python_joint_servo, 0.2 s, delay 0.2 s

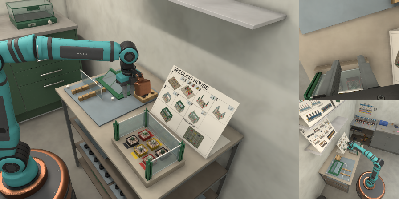R joints 34 2 94 0 83 65, 578 -347 187, 0 -1 -100, 99 -15 0, 30. Base. Camera -60 -1062 865, 60 54 -60, 69 -72 4
arm.servo_j([0.588, 0.041, 1.647, -0.007, 1.448, 1.137])
arm.gripper.move(0.030)
base.move(0.000, 0.000, 0.000)

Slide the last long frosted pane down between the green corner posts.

arm.servo_j([0.405, -0.049, 1.738, -0.001, 1.448, 1.298])
